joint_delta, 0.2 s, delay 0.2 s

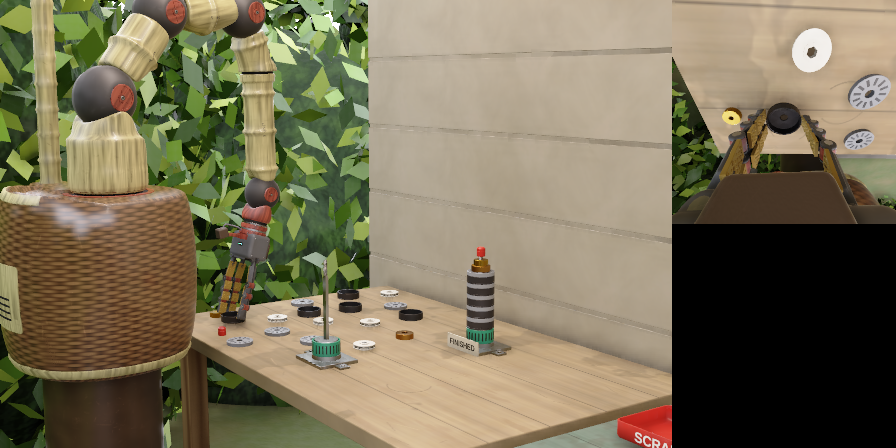R joints -14 40 38 101 11 18 1, 365 103 38, -29 -2 -96, 5 -100 0, 56. Torso joints 446. Base. Camera -653 -1913 581, 54 83 -15, 84 -54 -1

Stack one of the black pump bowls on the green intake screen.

R581414482568421538499496
